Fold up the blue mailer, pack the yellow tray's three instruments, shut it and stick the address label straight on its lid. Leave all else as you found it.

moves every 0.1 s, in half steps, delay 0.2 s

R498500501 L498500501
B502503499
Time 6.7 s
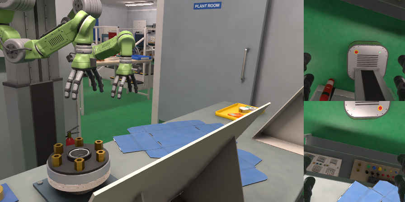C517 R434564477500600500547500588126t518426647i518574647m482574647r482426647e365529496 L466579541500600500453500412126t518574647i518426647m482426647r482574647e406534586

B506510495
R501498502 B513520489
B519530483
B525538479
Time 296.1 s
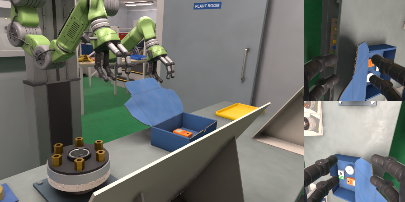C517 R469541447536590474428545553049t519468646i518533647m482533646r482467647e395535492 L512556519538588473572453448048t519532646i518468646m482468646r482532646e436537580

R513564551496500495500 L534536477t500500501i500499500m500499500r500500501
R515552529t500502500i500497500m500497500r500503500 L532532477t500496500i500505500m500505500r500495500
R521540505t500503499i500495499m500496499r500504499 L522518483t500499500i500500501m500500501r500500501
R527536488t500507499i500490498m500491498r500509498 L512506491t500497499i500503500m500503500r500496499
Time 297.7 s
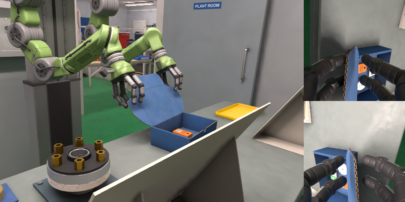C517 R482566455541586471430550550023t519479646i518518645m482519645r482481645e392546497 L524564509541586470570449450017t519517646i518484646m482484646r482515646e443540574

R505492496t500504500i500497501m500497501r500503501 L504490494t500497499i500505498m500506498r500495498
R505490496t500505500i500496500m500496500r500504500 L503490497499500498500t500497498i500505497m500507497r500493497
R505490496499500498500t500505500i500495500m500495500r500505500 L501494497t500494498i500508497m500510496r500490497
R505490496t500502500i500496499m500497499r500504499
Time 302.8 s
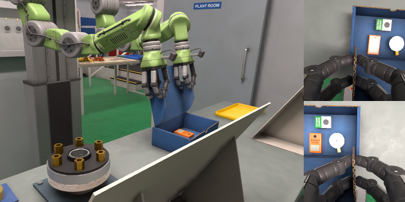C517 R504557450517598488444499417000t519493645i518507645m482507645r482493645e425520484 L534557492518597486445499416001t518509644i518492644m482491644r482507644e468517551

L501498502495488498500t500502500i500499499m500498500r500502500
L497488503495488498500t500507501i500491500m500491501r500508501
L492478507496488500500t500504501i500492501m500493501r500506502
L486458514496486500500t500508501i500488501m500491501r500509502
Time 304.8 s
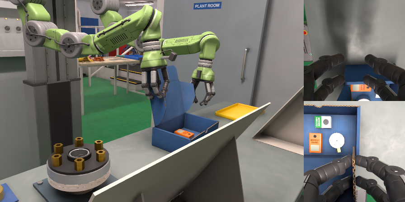C517 R504557450517598488444499417000t519493645i518507645m482507645r482493645e424520484 L551576503491599490579500438030t518523646i518477647m482478646r482522646e490516549

L496498500499500498500
Ri500488495r500514493 L496498500
L495498498
L489500489
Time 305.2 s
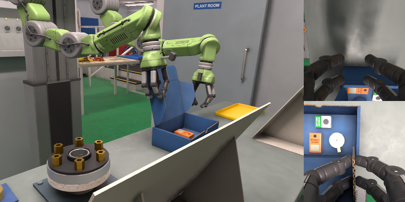C517 R504557450517598488444499417000t519493645i518507645m482507645r482493645e424520484 L552578503492599488581500441030t518523646i518477647m482478646r482522646e490517550

L483502478
L478502470
L477500468
L476502469500498500500
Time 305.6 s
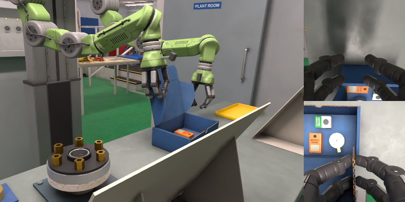C517 R504557450517598488444499417000t519493645i518507645m482507645r482493645e424520484 L550578501492599489581500441030t518523646i518477647m482478646r482522646e489517548

L476502470
L481508477
L487512481
L490518491
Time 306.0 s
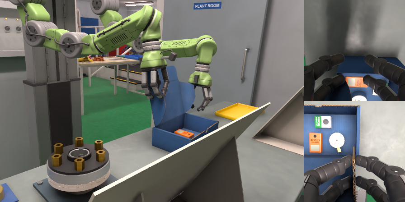C517 R504557450517598488444499417000t519493645i518507645m482507645r482493645e424520484 L546579494492599489581500442030t518523646i518477647m482477646r482522646e487517545

L492522496m500500501
L494526500
L496524500m500499501
L494522500r500501501
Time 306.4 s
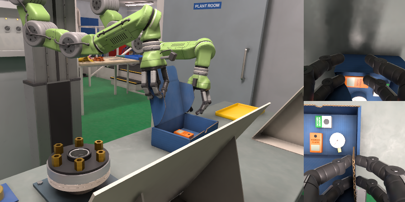C517 R504557450517598487444499417000t519493645i518507645m482508645r482493645e424520484 L545582492492599489581500442030t518523646i518477647m482478646r482522646e487518544

L494522500r500502501
Lm500500502
hold
R500500500500502500500t500505498i500491496m500491496r500510495
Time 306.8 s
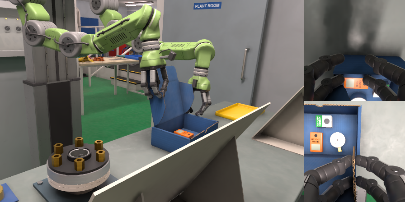C517 R503557450517598487444499417000t519493645i518507645m482508645r482493645e425520484 L545583492492599487581499442030t518523646i518477647m482477646r482521646e487517544

R499498498501506497500t500502499i500497499m500497499r500504498 Lr500503502
R499498496500510496500t500499500i500501500m500501500r500499500 Lm500501503
R499498496500512496500t500499500i500501500r500498500 Lr500504502
R497500497500512496500i500499500r500500499
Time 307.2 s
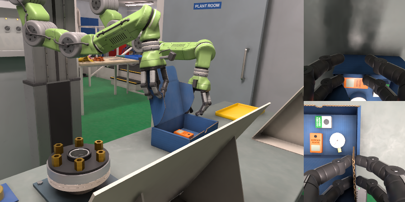C517 R503557450517598487443499418000t519492645i518507645m482508645r482493645e424520484 L545583492491599487581500441030t518523646i518477647m482476646r482521646e488517544

R496500495500514496500i500499499m500499499r500499500
R498502494500514496500t500498500i500501499m500501499r500498500 Lr500505501
R498502494500514494500t500493501i500508500m500507500r500492501
R499498496500512494500t500496501i500505500m500505501r500495501
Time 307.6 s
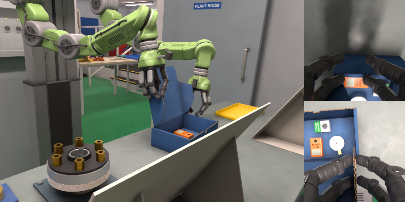C517 R503556449520597486436502423002t519491645i518509646m482510646r482492645e423522485 L545583492491599487581500441030t518523646i518477647m482477646r482522646e488517544

R495492498500512496500t500492501i500510500m500508501r500491501 Lr500505502
R492480501500512496500t500496500i500506500m500503501r500496501
R485462506502514495500t500493500i500509500m500506501r500493501
R478446508502518493500t500497500i500505500m500503500r500496500
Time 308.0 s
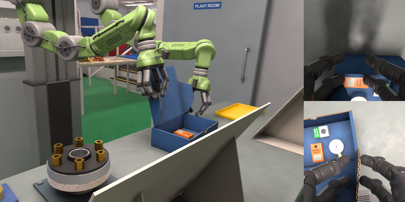C517 R502556449522596484429504430016t519485646i518517646m482516646r482486646e422524485 L545583492491599487581500441030t518523646i518477647m482477646r482522646e488517544

R472438510504524494500t500496500m500504500r500495500 Lr500506502
R466436513507530495500t500497500i500500501m500503500r500496500
R463434514511540496500t500495500i500501500m500505500r500495500
R461440515514546497500
